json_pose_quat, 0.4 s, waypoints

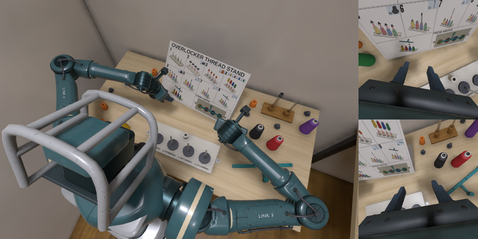R 408 -220 214, 50 0 -87, 0 -100 0, 67. L 464 112 151, 39 -23 -89, -51 -86 0, 47. Base. Camera 41 -216 963, 37 24 -90, 46 -88 -5
{"right": {"position": [0.408, -0.220, 0.214], "rotation": [0.001, -0.966, -0.002, -0.257], "gripper": 0.067}, "left": {"position": [0.464, 0.112, 0.151], "rotation": [0.062, 0.938, -0.256, 0.226], "gripper": 0.047}, "base": [0.000, 0.000, 0.000]}

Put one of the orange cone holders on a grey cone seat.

{"right": {"position": [0.408, -0.220, 0.213]}, "left": {"position": [0.562, 0.227, 0.146], "rotation": [0.086, 0.901, -0.372, 0.206]}}
